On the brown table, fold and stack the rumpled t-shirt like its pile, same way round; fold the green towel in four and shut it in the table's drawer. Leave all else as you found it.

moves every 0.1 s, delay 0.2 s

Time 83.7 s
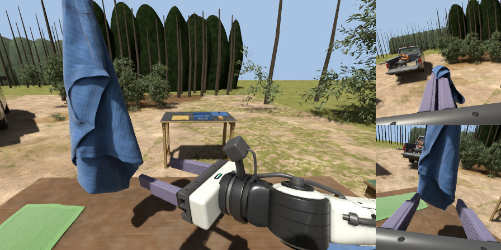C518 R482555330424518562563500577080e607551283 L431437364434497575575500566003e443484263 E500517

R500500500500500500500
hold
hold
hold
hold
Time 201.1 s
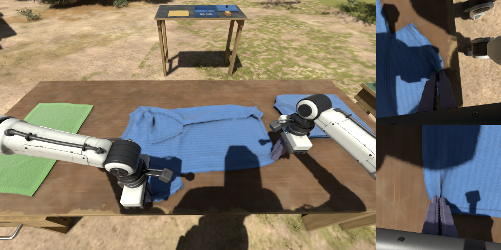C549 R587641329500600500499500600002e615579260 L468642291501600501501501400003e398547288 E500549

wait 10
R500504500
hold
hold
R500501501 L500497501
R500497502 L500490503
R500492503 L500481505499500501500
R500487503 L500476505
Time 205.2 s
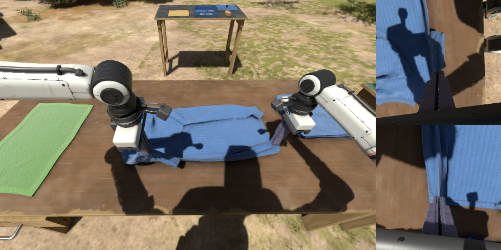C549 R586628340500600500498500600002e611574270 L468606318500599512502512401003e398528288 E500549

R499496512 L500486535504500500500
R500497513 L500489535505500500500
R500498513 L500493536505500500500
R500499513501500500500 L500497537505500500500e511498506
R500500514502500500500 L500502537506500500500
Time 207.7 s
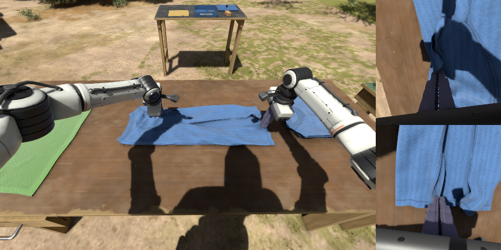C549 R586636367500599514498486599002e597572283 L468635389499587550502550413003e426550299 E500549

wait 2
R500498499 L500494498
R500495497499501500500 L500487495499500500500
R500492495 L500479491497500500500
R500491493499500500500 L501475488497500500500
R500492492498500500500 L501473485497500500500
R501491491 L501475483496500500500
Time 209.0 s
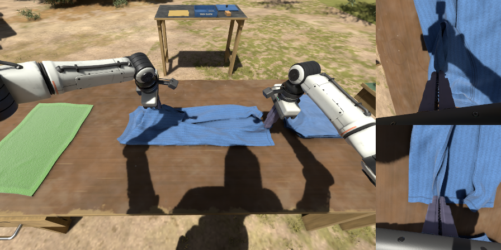C549 R586629360500599510499490599002e602571280 L469615375499591542502542409003e415536297 E500549

R500499485498500500500 L500490471494500500500
R500499486498500500500 L500493469494500500500
R500499485498500500500 L500495469495500500500
R500499486498500500500 L500496469495501500500e489492494
R500500486498500500500 L500496469495500500500
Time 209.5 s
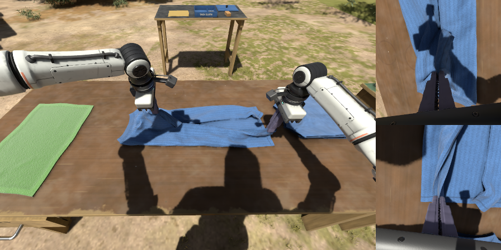C549 R586628351500600507499493600002e606573275 L469609358500595532502532405003e408533294 E500549

R501500485498500500500 L500497468495500500500
R501499484498500500500 L500499468494500500500
R500502483498500501500 L500505469495500500500
R500505484498500500500 L500510471496500500500
R500507485498500500500 L500514472496500500500
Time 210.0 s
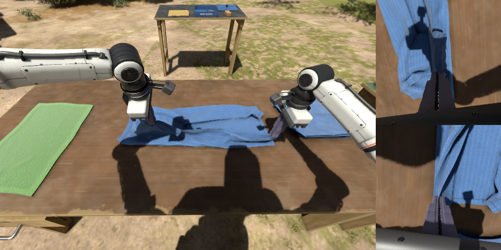C549 R586627344500600504499496600002e610574271 L469607342500597525502525403003e403530291 E500549

R500507486498500500500 L499516475497500500500e497502498
R500505491498500500500 L500513485497500500500e500502500
R500502498498500500500 L500505497
R500499506 L500498512
R499496512 L500492524501500500500
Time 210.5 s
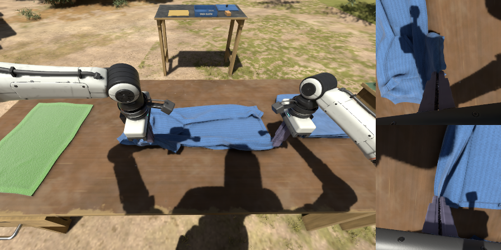C549 R586630337500600500499500600002e612576268 L469614330500598519502519402003e401532290 E500549

R500496516 L501491529502500500500
R500497517501500500500 L500495531503500500500
R500499517502500500500 L500501531504500500500
R500501517503500500500 L500506530505500500500
R500502516503500500500 L501511529505500500500
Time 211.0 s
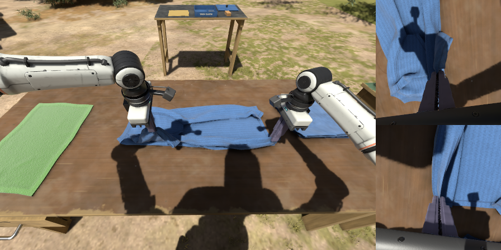C549 R586629344500600500499500600002e608574274 L469611344500598522502522402003e405532293 E500549

R500502515 L500514529504500500500e512507506
R499503515502500500500 L500516528505501500500e512507506
R500504516503500500500 L500518525505500500500
R500506514503500500500 L500521522505500500500
R500508513 L500523520505500500500
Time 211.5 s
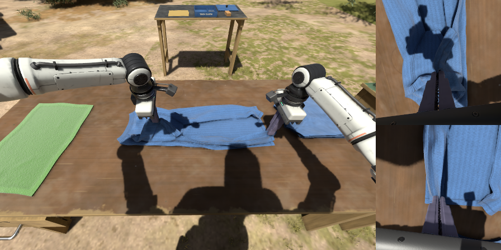C549 R586631354499600504499496600002e603573278 L469620361500595530501530405003e412537296 E500549

R500510511502500499500 L500525518504500500500
R500510510502500499500 L500525515503500500500
R500509507502500500500 L500521510503500500500
R500506504 L500515506
R500504502 L500507503
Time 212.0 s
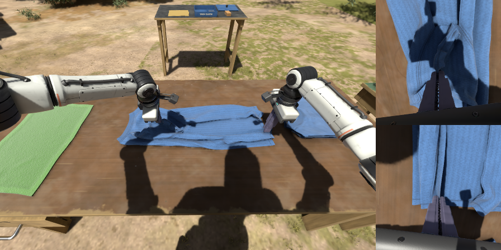C549 R586636360500600508499492600002e600573280 L469633370499593537501537407003e417545297 E500549

L499502501501500500500
L500500500
hold
hold
hold
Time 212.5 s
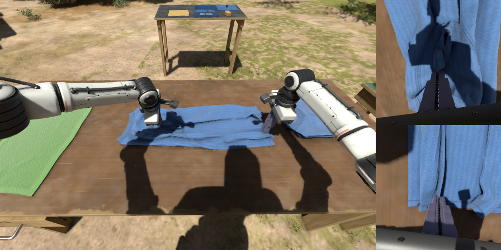C549 R586637360500600508499492600002e599573281 L469635371499593538501538407003e417547297 E500549

R500497499 L500493499499500500500
R500494497 L500485497
R500491495 L500476493498500500500e493483499
R500490493 L501470489498500500500
R501489492 L500469487497500500500
R501489491 L500471484497500500500
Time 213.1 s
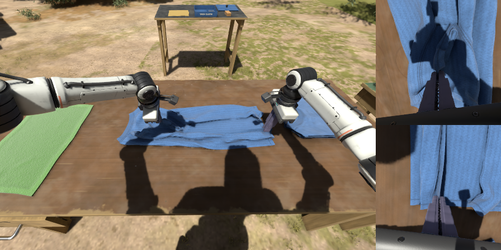C549 R586633358500600508499492600002e602573279 L469625368500593536501536407003e415541297 E500549

R500490491 L500472481497500500500
R501492489499500500500 L500475478496500500500
R501494487498500500500 L500479474495500500500
R500495486497500500500 L500484470495500501500e491486495
R500497486497500500500 L499488467495500500500e490486494
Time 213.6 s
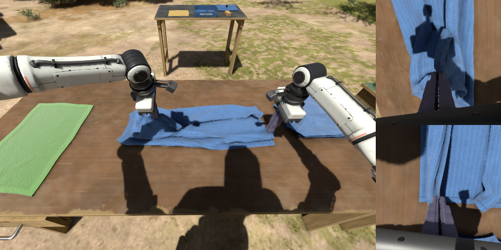C549 R586628353500600508499492600002e606573276 L469611358500595531502531405003e408533294 E500549

R501498485497500500500 L500491466494500500500e490491494
R501498485 L499492466494500500500
R500498486498500500500 L500494466494500500500
R500500486497500500500 L500497465494500500500
R501501485 L500500465494500500500
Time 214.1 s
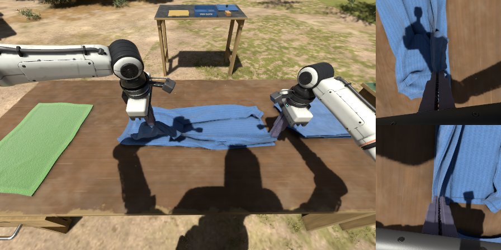C549 R587626344500600503499497600002e609574272 L469605338500598521501521402003e402528291 E500549

R501502485 L500505466494500500500
R500503485499500501500 L499511467494500500500
R500505485 L499516469495500500500e494505497
R500506486 L499519470495500500500e496506498
R501507487 L500521472495500500500e497508499
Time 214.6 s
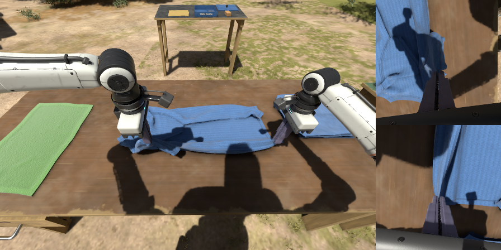C549 R587628337500600501499499600002e613575267 L468608321500599512502512401003e398529288 E500549

R500508487 L500522473495500500500
R500508488 L500524475495500500500
R501509489 L499525477496500500500
R501510490 L499527479497500500500
R501511490 L500527482497500500500
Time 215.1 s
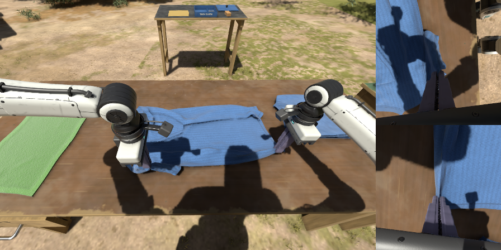C549 R587633329500600500499500600002e617577260 L468622305500600503502503400003e397536288 E500549

R500509493 L501523486
R500507496 L500517491499500500500
R500503498 L500509496
R500501499 L500502499
hold
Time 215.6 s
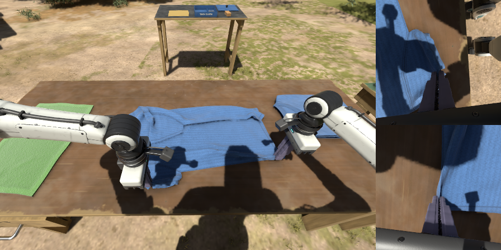C549 R587637326499600500499500600002e618578257 L468633298500600500502500400003e398542288 E500549

hold
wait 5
L500498501
R500497501 L500493503
R500494504 L500486507501500500500
R500491507 L500479512502500500500e498485500
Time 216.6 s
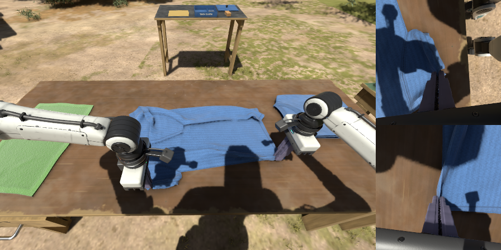C549 R587636326499600500499500600002e618578257 L468631299500600500502500400003e397542288 E500549

R500489509500500499500e498499506 L500474516502500500500e499482500
R499488510e497497510 L501473519503501500500
R499489511 L501474522503501500500
R500491512 L500477525503500500500
R500493511 L500479527504500500500
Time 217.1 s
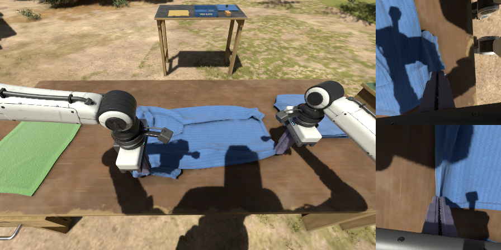C549 R587630331500600500499500600002e616576263 L468616309500600506501506400003e397533288 E500549

R500495511 L501481529505500500500
R500495512 L501483530505500500500
R499496512 L500486531505500500500
R499496512 L500488533505500500500e506492503
R500498512 L500491534505500500500
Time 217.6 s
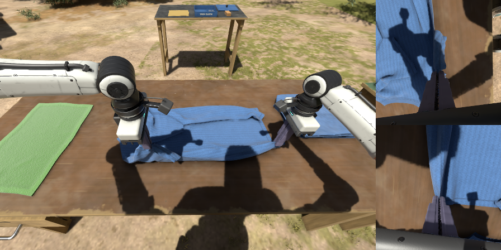C549 R587627337500600500498500600002e613574268 L469607324500599513501513401003e399529289 E500549

R500499513501500500500 L500495534505500500500
R499500515502500500500 L501500534505500500500
R499501516 L501505534505500500500
R500503515502500500500 L500510533505500500500
R500503515503501500500 L500513532506500500500
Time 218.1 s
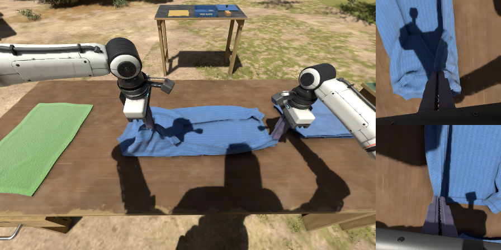C549 R587627345500600501498499600002e609573273 L469606343500598521501521402003e404529292 E500549

R499504515 L501515531506500500500e511507506
R500505515502500499500 L500517529505500500500e510508505
R500505515503500499500 L500520528505500500500e512511506
R500506513502500500500 L500523525505500500500
R500508511502500500500 L501524522504500500500
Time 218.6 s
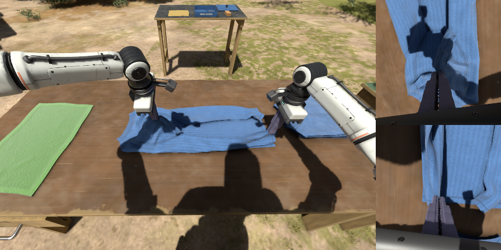C549 R587629354501600506499494600002e605572277 L469616361500595531501531405003e411534295 E500549

R500510510502500500500 L500527520503500500500
R500511509502500500500 L500529517504500500500
R500511508 L500529514504500500500
R500509506501500500500 L500523510
R500506504 L500516507502500500500
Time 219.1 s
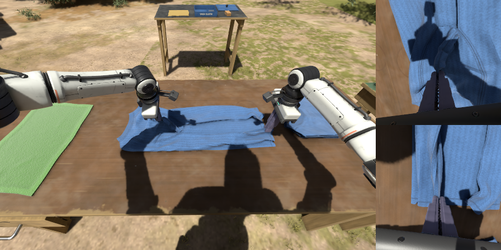C549 R586635359500600508499492600002e601573280 L469631371499593536501536407003e417544297 E500549

R500503502501500500500 L500509504
hold
hold
hold
hold
hold
